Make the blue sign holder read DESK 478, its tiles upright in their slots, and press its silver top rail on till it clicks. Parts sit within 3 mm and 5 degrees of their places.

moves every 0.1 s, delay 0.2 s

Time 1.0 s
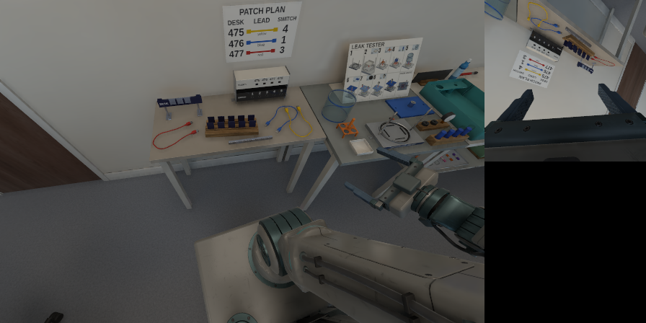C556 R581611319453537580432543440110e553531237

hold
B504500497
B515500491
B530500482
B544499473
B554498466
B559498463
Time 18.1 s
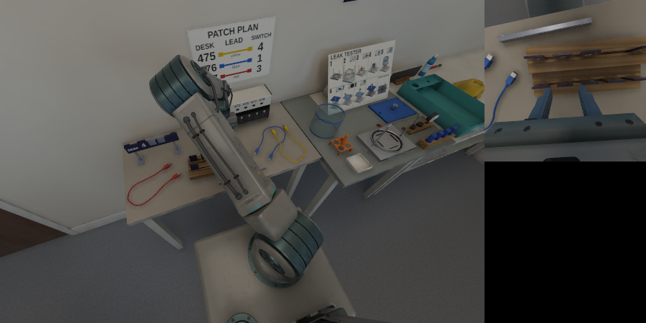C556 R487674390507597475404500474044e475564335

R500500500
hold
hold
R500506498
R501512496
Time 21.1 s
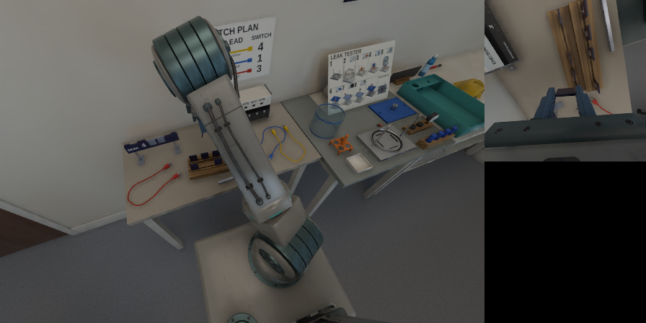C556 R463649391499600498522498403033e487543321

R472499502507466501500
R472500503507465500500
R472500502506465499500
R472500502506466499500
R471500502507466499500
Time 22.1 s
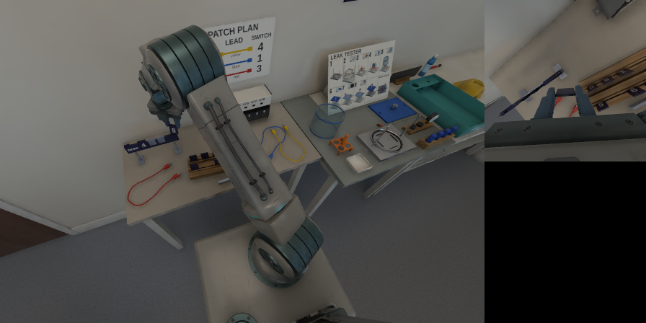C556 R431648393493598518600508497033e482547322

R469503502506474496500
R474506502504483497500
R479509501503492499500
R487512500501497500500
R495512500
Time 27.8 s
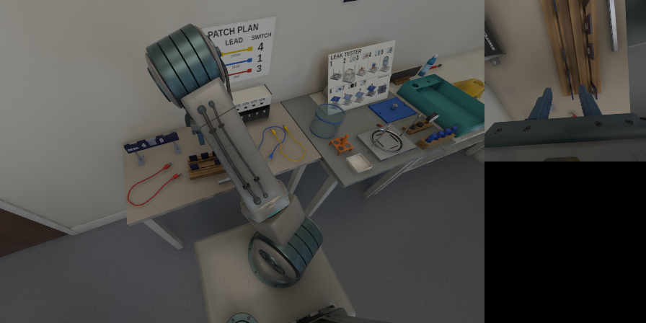C556 R466660384500600495503495400044e483546322

R529501496495534495500
R529502496496535494500
R530502496496535493500
R530503496496534493500
R532504496496534493500
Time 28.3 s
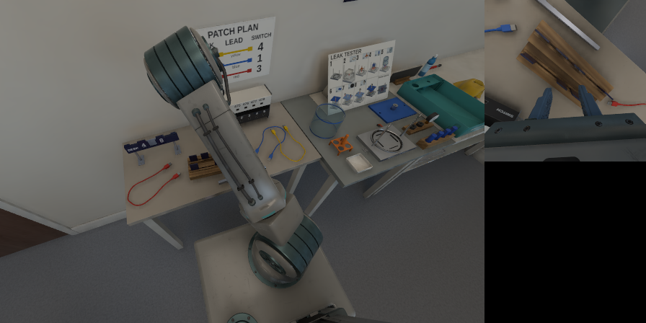C556 R481661382504599485441490420044e482547323

R533505495496533492500
R532506495497531491500
R529509496498525492500
R525513496499517495500
R520516496499509497500
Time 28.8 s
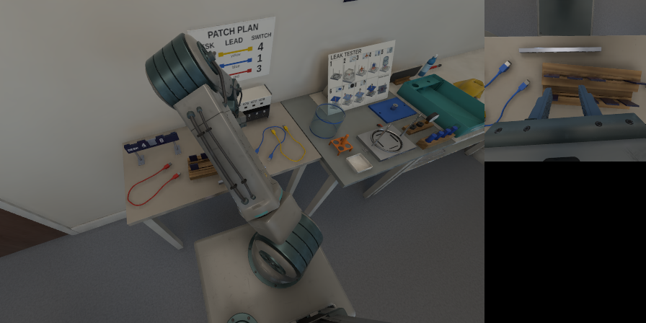C556 R498664380506597477406498466044e480552327

R511515498
R503512498
R500506499
R500501500500500500500
hold
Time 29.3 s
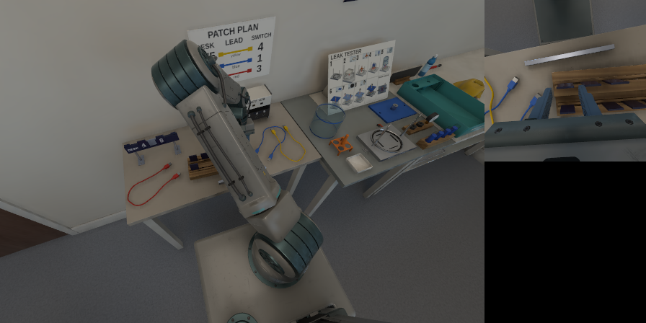C556 R503671378507597475404500473044e480555331

hold
R502508497
R502515494
R501516495
R500512498500500500484
R501507500
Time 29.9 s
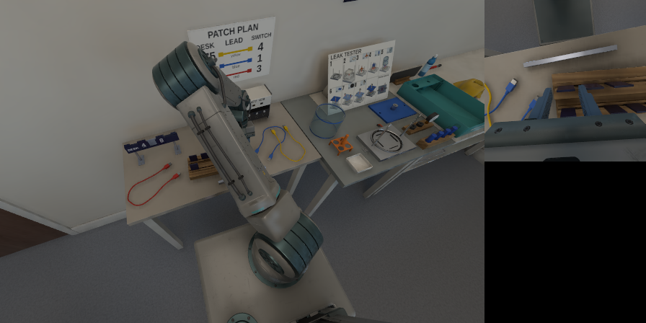C556 R504675377507597475404500473044e479557332

hold
R500500500
hold
hold
R500498500
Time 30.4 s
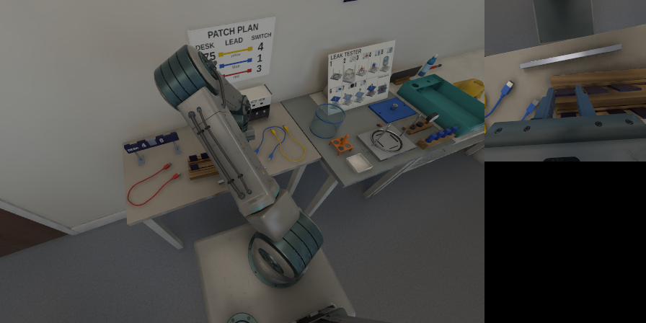C556 R504678377507597475404500473033e479558333

R500490500500500500495
R500480500500499500500
R499469500501495502500
R496462500501488504500
R490458502502478506500
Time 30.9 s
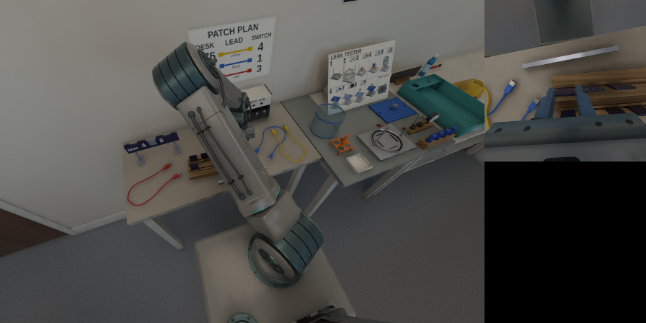C556 R504672377507597475404500472033e481553329

R482460503503470508500
R474467504503466508500
R469475504503465508500
R465483505504465507500
R464490505504465507500
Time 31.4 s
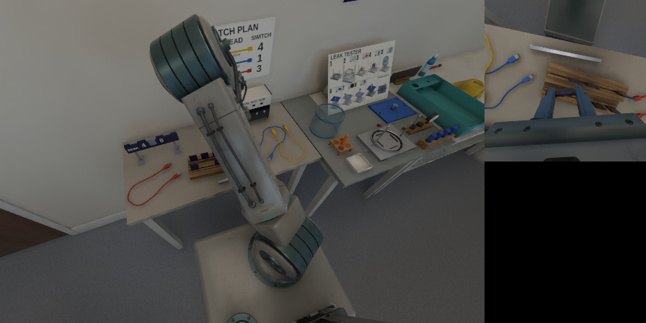C556 R495652378505598483429491430033e488540318

R464496505504465506500
R464499506505465506500
R464500505505465505500
R465499505505465504500
R465500505506465503500
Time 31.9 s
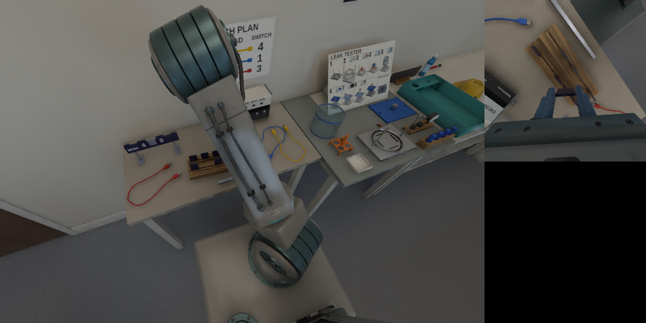C556 R476648381501600493488493401033e489538315

R466500505506465503500
R466500504506465502500
R466500505506465501500
R465500505506465500500
R464500505506465500500
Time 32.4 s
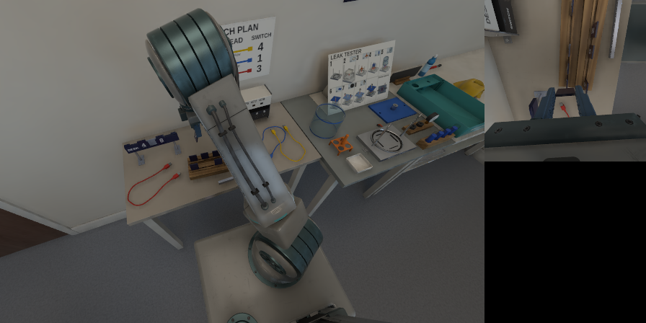C556 R457648384498600503552504415033e487540316

R464500505507465499500
R464500505507465499500
R462499505507465498500
R461500505508465497500
R459500505508465496500
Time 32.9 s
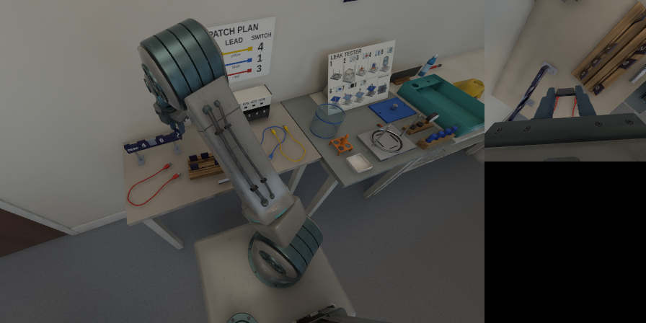C556 R437648387494599513593510465033e482544318

R458500505508466495500
R459501506508469495500
R460503506507474496500
R466506504504484498500
R475509503
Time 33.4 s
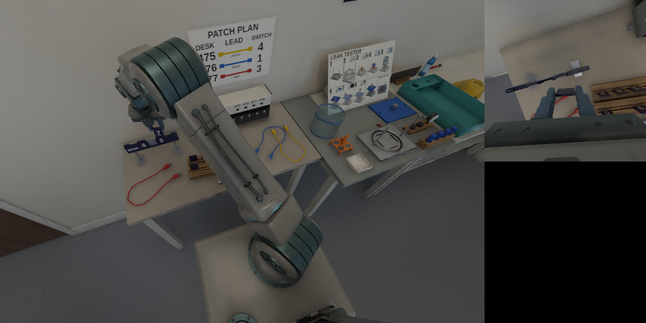C556 R415648390492597522596502527033e474552321

R486511501500499500500
R495512500
R499508500
hold
hold
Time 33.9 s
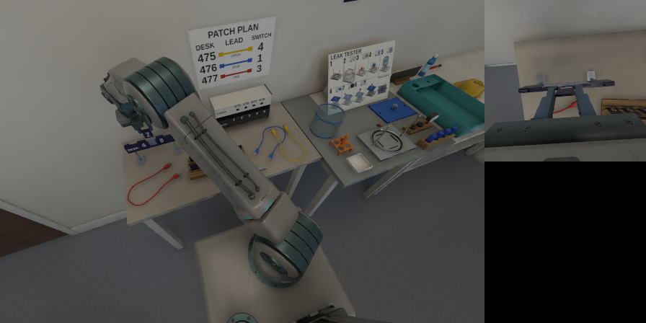C556 R406654391491597524593500536033e469558323

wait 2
R501500500
R501502500
R501504500
R501506500
R500506500500499501500
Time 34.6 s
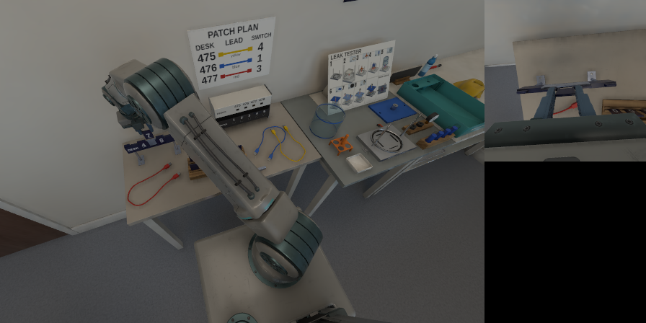C556 R406655391491597524593500536033e469559323

R500506500
R500505500
R500505500
R500505500
R501506500
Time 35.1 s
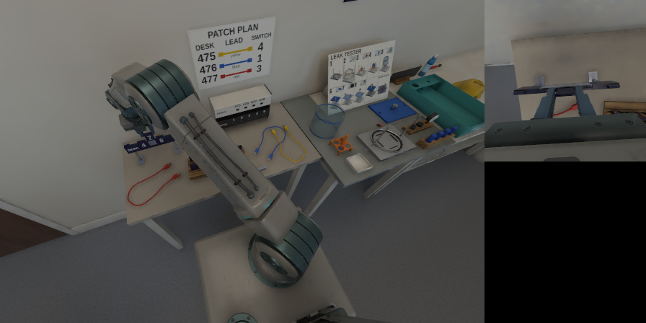C556 R406658391490597524593501537033e469560324

R501506500
R500506500
R500506500
R501506500
R501505500
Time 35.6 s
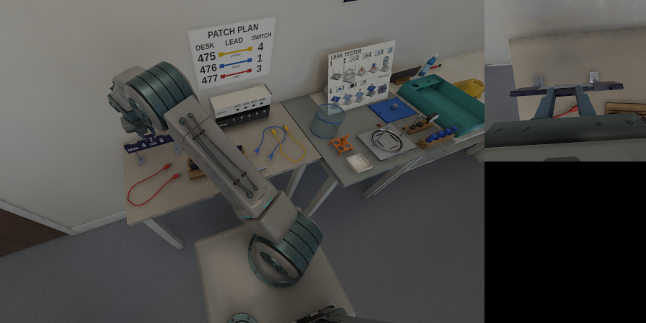C556 R406661391490597523593501537033e468561324

R501504500
R501503500
hold
hold
R500500500499500499511
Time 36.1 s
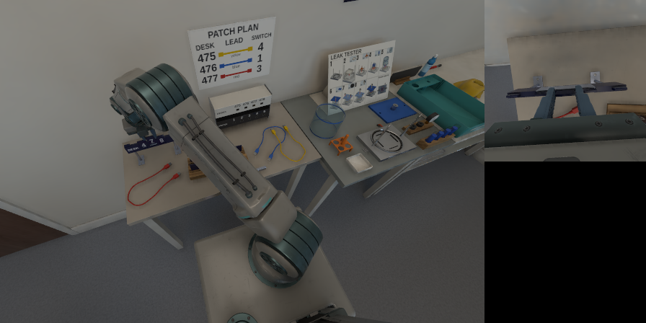C556 R406663391490597524593501537033e468562325

hold
R500499500500500500500
R503495495
R506488488
R513484483500498499500
